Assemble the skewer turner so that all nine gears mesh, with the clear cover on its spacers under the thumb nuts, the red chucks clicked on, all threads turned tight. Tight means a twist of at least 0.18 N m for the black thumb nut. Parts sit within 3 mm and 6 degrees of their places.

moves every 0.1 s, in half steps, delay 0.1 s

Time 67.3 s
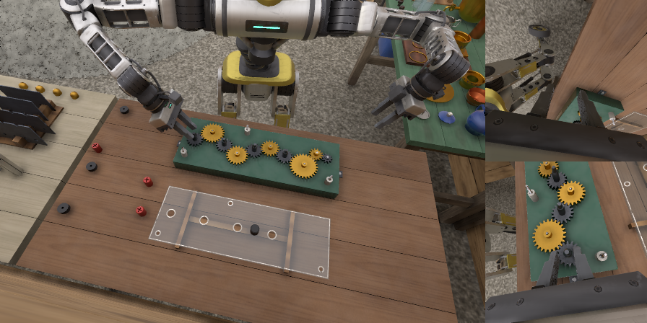C559 R462659373556583491484500401026e388605435 L601652379463593501497500400043e647616443

R398490560504484527500 L402492416501458497500
R388502562503482530500e507540579 L401496414498458496500
R386508563503482530500 L401500414498456496500
R388512562501484530500 L401502414499456498500e444426383
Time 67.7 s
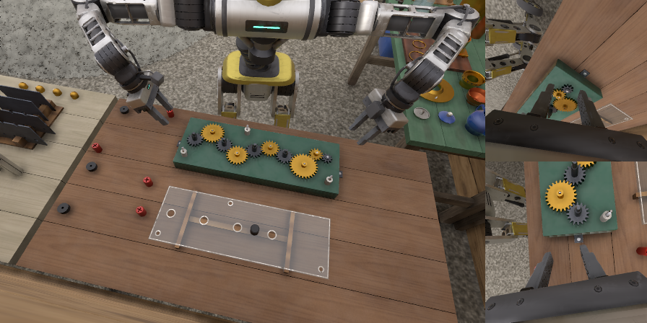C559 R441655385539592497494499400048e388612451 L580650360468594491527500404043e645599420

R386518563501484530500 L401504414499456498500e428432386
R386522563499482531500 L404504415499456498500e413444391
R389526560499482531500e527504571 L402508416501456497500
R400532554499486527500e527482571 L404508415501456497500
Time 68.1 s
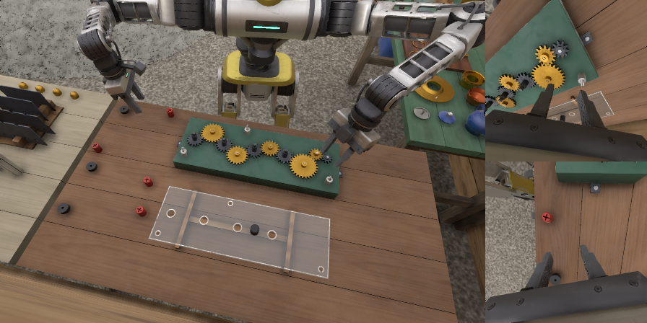C559 R416658398518598500507499400048e393620467 L559650342474595482557500418043e629585394

R412536548499488525500e528480564 L404510415502458499500
R440534533497490517500 L402514416500458500500
R469528515500494509500 L402518416499456498500
R488518503 L404520415501456497500
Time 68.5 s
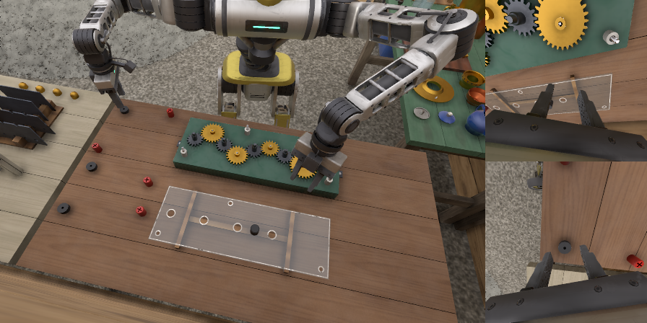C559 R398665408502600499517499401048e399617481 L537653323483596477581500441043e604580375

R498506501 L408524418502458499500
L416530427502462499500
L427536435500468500500
L450534455500478500500
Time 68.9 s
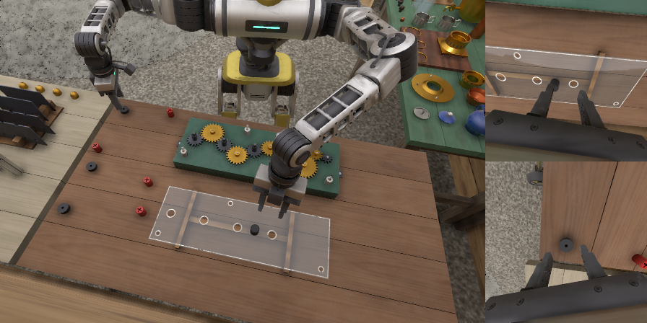C559 R397667409500600500518500402048e399617481 L517658306492597475595500469043e574588366

L474530477500488500500
L491518491
hold
hold
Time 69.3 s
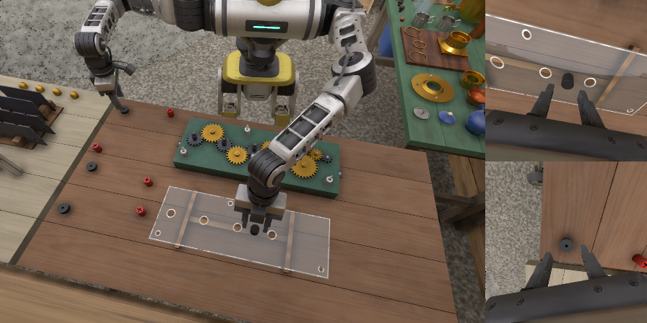C559 R397667409500600500517500402048e399617481 L509665300495597475598500479043e561597365

R499518498 L501514497500498500500
R499536498 L501528497
R499544498 L500534500
R500542500e500504500 L502532499
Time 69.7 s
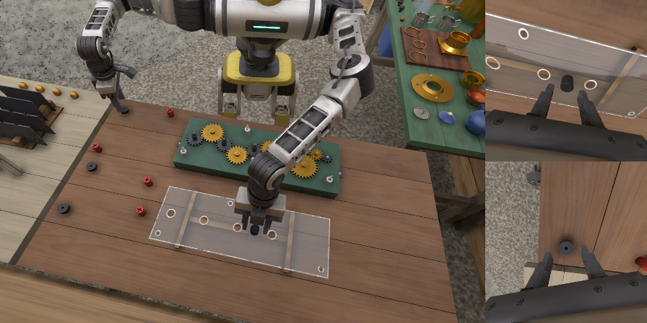C559 R397671409500600500518500402048e399616481 L509668300495597475598500480043e561599365

R498530501 L502524499
R500516500 L500514500
R500508500 L500506500
R500502500500500500460 L500502500500500500460
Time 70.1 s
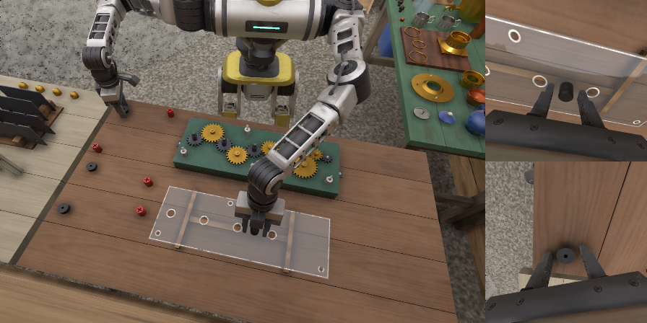C559 R397678409500600500517500402048e399617481 L510673300495597475598500480043e560602365

R500500500500500500460 L500500500500500500460
R500500500500500500460 L500500500500500500475
hold
L500498500
L500486500
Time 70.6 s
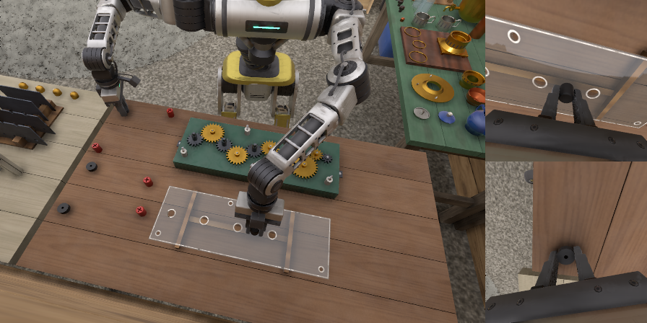C559 R397679409500600500517500402028e399617481 L510673300495597475598500480024e560602365

L501470502
L501444506
L501422517
L506424539
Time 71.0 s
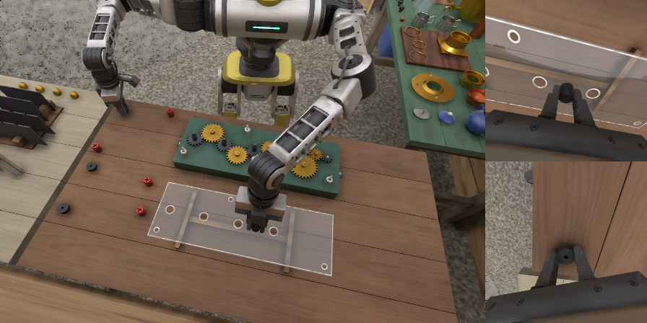C559 R397679409500600500517500402028e399617481 L510665301495597475598499480024e561598365

L513438560e550424512
L516454575
L517466583
L517478587
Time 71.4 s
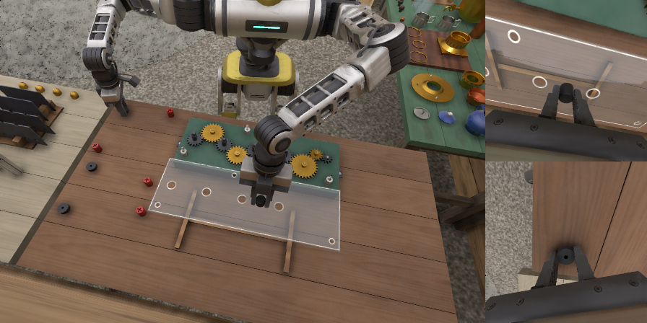C559 R397679409500600500517500402028e399616480 L513653315495596474598500480024e571582367

L518486589
L518492589
L518498589
L516502590
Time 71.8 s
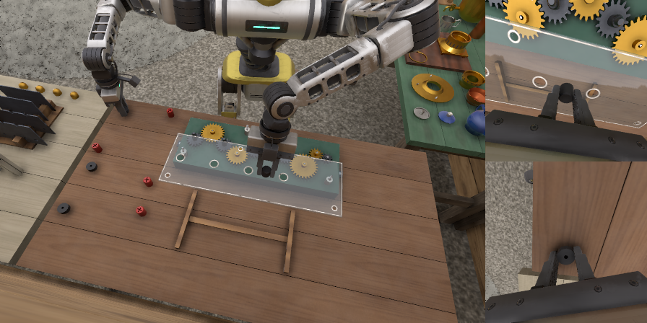C559 R397679409500600500517500402028e399616480 L517651334495596474598500480024e581572372

L517504587
L516508581e514474520
L515512573
L510510553
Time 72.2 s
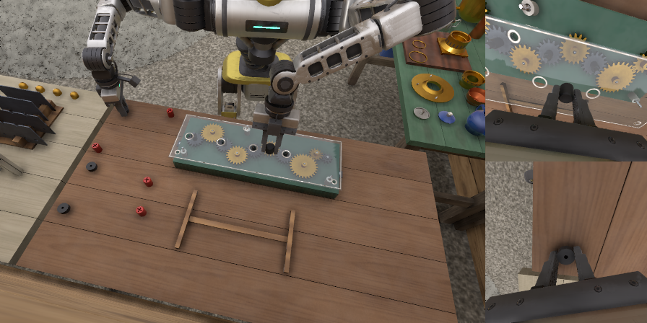C559 R397679409500600500517500402028e399616481 L521653353495596474598500480024e586566377

L506508531
L502504513
hold
hold
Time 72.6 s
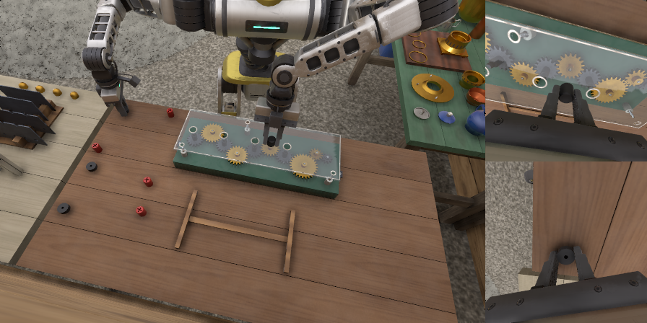C559 R397679409500600500517500402028e399617481 L522654359495597475598500480024e586564378

L500498500
L502500499
L502504499
L500506500
L499510503
L499514503
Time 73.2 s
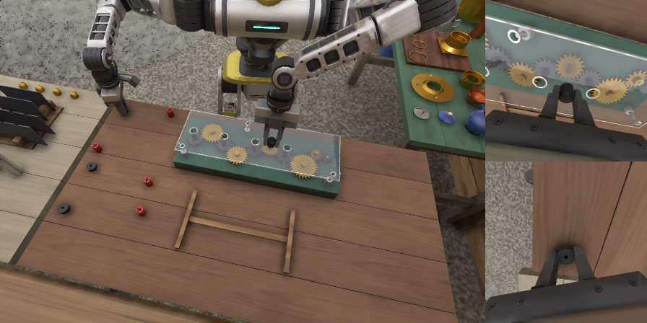C559 R397679409500600500517500402028e399617481 L522656359495597475598500480024e586565377

L500516500501502502500
L500516500
L500514500
L499512503
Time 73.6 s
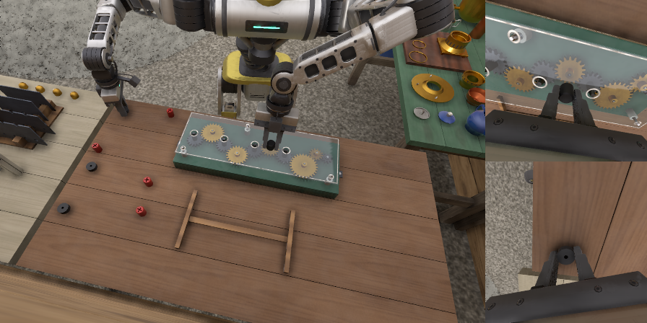C559 R397679409500600500517500402028e399617481 L522660358495597475598500480024e585567376

L501508502
hold
hold
L500502500500500500513
hold
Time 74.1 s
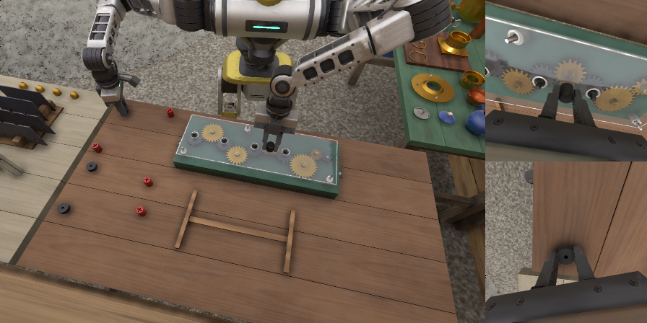C559 R397679409500600500517500402028e399617481 L522661359495597475598500480024e585568375

hold
hold
R502490499 L500490500
R504474498500498500500 L500472500
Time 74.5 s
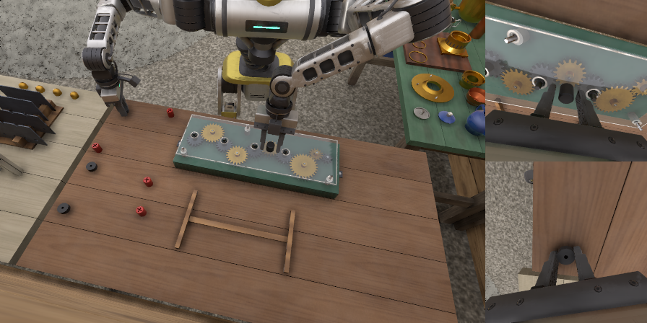C559 R397679409500600500517500402028e399617481 L522662359495597475598500480037e584568375

R518458482500492500500 L514448498498508501500
R544446457500484500500e475498457 L539424494498520501500e571470542
R568446439500476500500e463494427 L570422493498536501512e610484554
R585454431500470500500e460482406 L600442497496552500500
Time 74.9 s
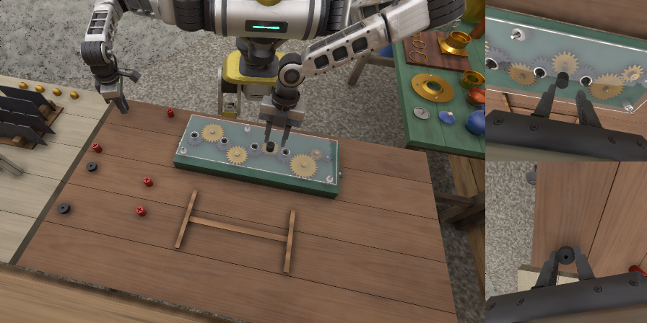C559 R401670404500600500524500403028e396616476 L526651358492596474596500473037e593563381

R593462431500466500500e463474394 L619466503496560502500
R600468435500464500500 L626484513496564502500
R602474440499462498500 L628494521496564502500
R607476445499462498500 L627502530496564502500
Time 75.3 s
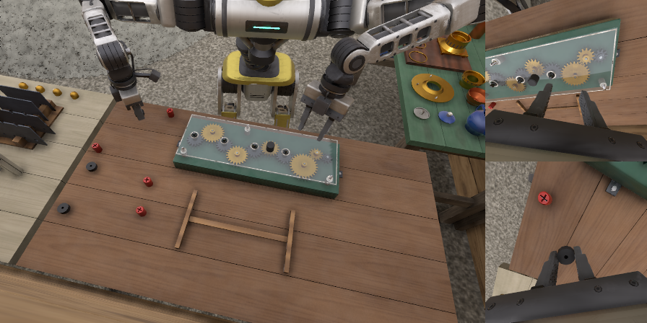C559 R422661389499600500547500412028e388610453 L550641359480595477576500435049e627573398

R609478450499462498500 L623510539497564504500
R613480457500460500500e522454370 L622516546499562503500
R616482465500458500500e536452372 L620520552499560503500
R617484471499458498500 L618526557499558503500
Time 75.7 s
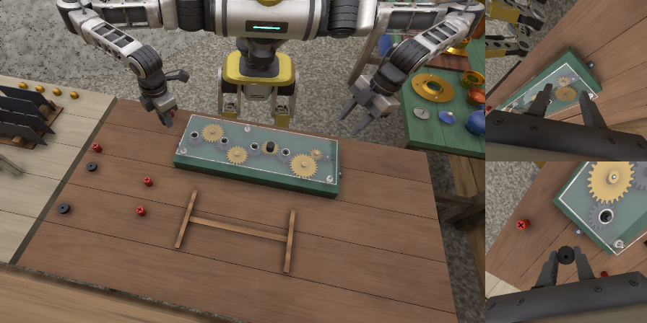C559 R446656378500600500572500430028e390601423 L578643367468594487537500407049e646600425

R619488481501456497500 L611534560501554502500
R621490489502456499500 L599542559501548502500e490556576
R623492497500458500500 L575544546503536501500e491528555
R622496506499458498500 L544538528502520499500
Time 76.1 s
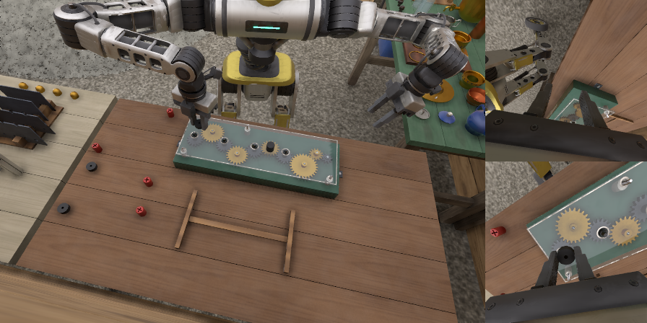C559 R473653374500600501591501458028e405593397 L601650380462592500497499400049e646620445

R616502516499458498500 L519526513501508497500
R605506525499462498500e597488438 L507512506
R583510525499472498500
R549514519500482500500
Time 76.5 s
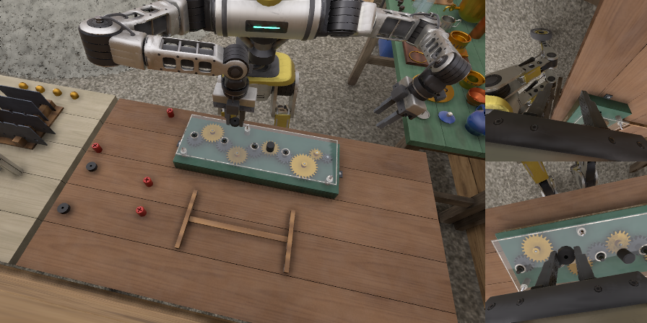C559 R498653377500600500599500487028e427590379 L607655384463593504487499401049e645622450

R522514509499490498500
R508508503
hold
hold
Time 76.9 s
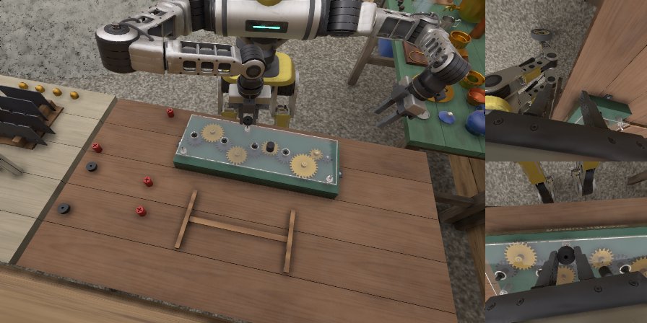C559 R505656380501600499600499496028e434590375 L607655384463593504487500401049e645622450

R499500498503500501500
R498502496
R499506498
R500510500
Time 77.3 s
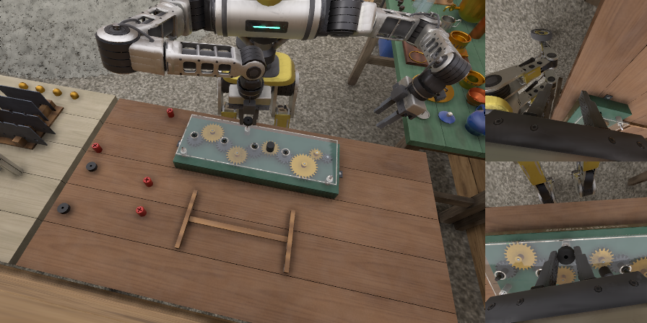C559 R505656379500600501600500496028e434591375 L607655384463593504487500401049e645622450

R500514500
R500516500
R500516500
R500514500
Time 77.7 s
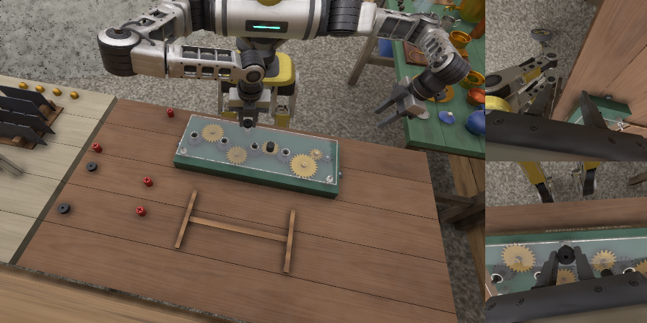C559 R505659379500600501600500496028e434592375 L607655384463593504487500401049e645622450

R500508500
R500504500
hold
hold
R500502500500548500500
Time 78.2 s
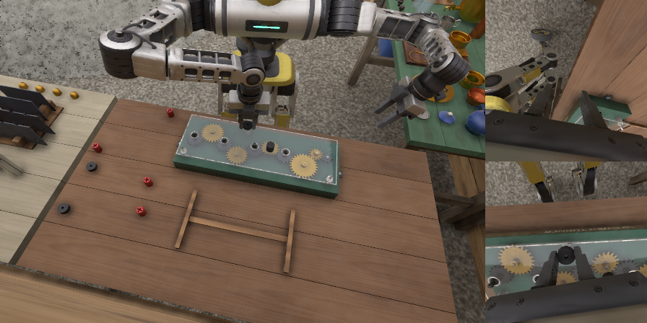C559 R505661379500600501600500496028e434593374 L607655384463593504487500401049e645622450

R500502500500596500500e501490502
R500502500500612500500
R500502500498612501500
R500502500500612500500
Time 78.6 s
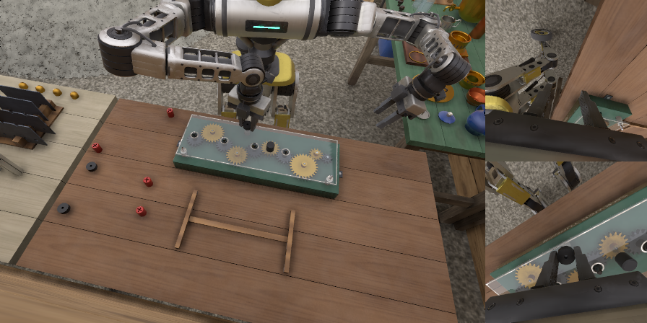C559 R505661379500600500582500443028e434592375 L607655384463593504487500401049e645622450

R500502500501612502500e507486501
R502502499499612503500
R502502499501612502500
R502502499500612500500
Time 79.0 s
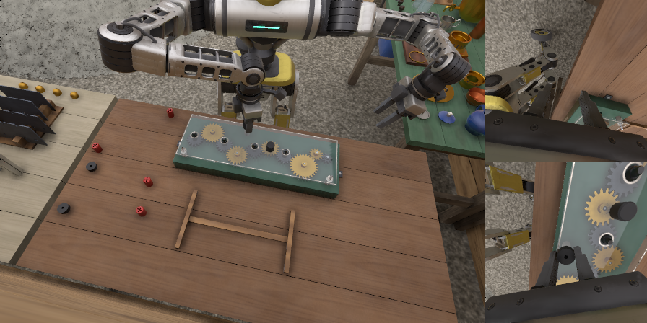C559 R505661379500600500511500401028e435589375 L607655384463593504487500401049e645622450

R502502499500612500500e505486502
R502502499500612500500
R502502499498612501500
R502502499498612501500
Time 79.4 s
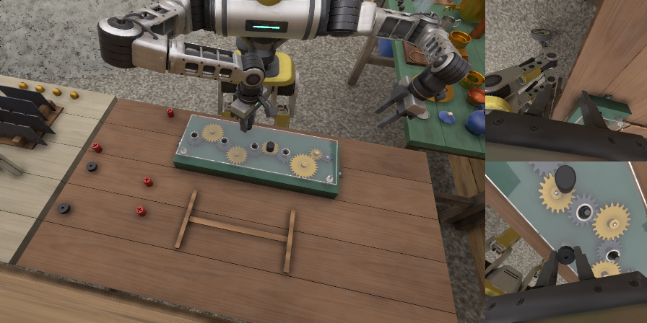C559 R505661379500600500432500426028e436587375 L607655384463593504487500401049e645622450

R502502499501612502500e508484503
R500502500501612502500
R499502498499610503500
R499502498499610503500
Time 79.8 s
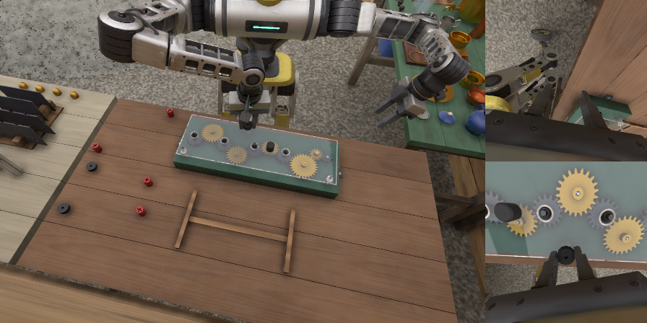C559 R505661379500600501400500503028e437584376 L607655384463593504487500401049e645622450

R499502498499612503500
R499502498499612503500e512478503
R499502498501604502500
R500502500501564502500
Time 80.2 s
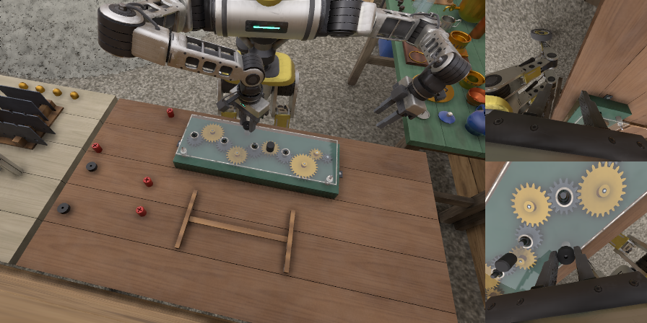C559 R505661379500600500436500577028e438581377 L607655384463593504487500401049e645622449

R500502500501522502512
R500502500501502502500
R500502500501488502500
R500500500501448502500
